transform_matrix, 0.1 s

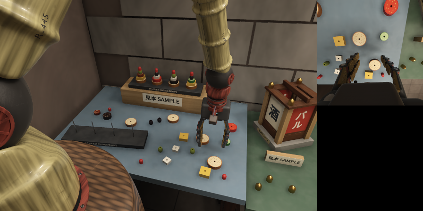R 567 -211 67, 0 0 -100, 10 -99 0, 73. Base. Camera -76 -282 685, 75 32 -58, 36 -93 -5
matrix: 0.995 0.103 0.004 0.567 0.103 -0.995 0.002 -0.211 0.004 -0.001 -1.000 0.067; gripper: 0.073
base: 0.000 0.000 0.000

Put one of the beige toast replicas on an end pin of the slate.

matrix: 0.995 0.103 0.004 0.540 0.103 -0.995 0.002 -0.224 0.005 -0.001 -1.000 0.065
